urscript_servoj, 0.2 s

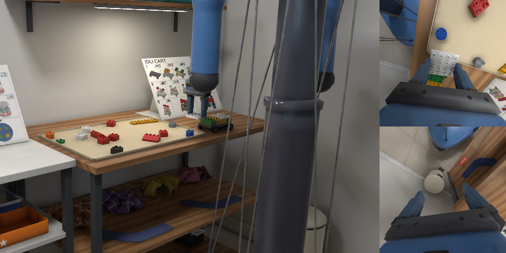R joints 20 -14 122 0 -108 0, 325 -303 115, 0 0 -100, 34 94 0, 94. L joints -19 -4 107 0 -103 -38, 394 109 88, 0 1 -100, 84 54 0, 57. Torso joints 815. Base. Camera -1282 786 487, 90 -35 -25, -35 -94 4
servoj([0.3440, -0.2487, 2.1239, 0.0001, -1.8764, -0.0007]) # right
rq_move(0) # right
servoj([-0.3310, -0.0611, 1.8618, -0.0066, -1.8047, -0.6676]) # left
rq_move(102) # left
set_torso([0.815])
set_base([0.000, 0.000, 0.0000])

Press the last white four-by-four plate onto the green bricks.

servoj([0.3440, -0.2500, 2.1254, 0.0007, -1.8764, -0.0004]) # right
servoj([-0.4279, 0.0222, 1.7672, 0.0051, -1.7878, -0.6728]) # left
rq_move(128) # left
